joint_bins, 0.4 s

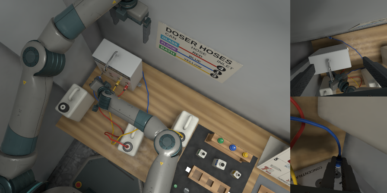R joints 82 -11 -107 80 50 -39 117, 577 360 881, 31 62 -72, -5 77 64, 14. L joints 111 19 -84 44 -85 113 -153, 753 241 1263, 0 0 -100, 0 -100 0, 128. Torso joints 723. Camera 422 -56 2000, 20 13 -97, 57 -82 0

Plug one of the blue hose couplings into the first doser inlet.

131 125 123 111 146 141 112 0 128 128 128 127 128 128 127 255 128
